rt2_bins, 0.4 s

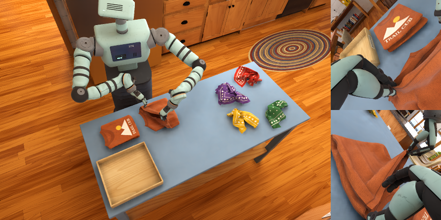R 321 35 909, 9 8 -99, 81 58 12, 50, tips 13 8 104, 18 70 105, 3 71 105. L 492 144 947, -3 7 -100, -35 93 7, 0, tips 12 -35 105, 19 -42 106, 4 -38 104. Base. Camera 1192 -81 2098, -54 18 -82, 27 96 3

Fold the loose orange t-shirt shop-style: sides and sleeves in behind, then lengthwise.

0 127 123 132 145 109 155 96 128 128 128 128 128 128 128 128 128 114 152 143 122 126 128 254 128 128 128 128 128 128 128 128 128 128 128 128
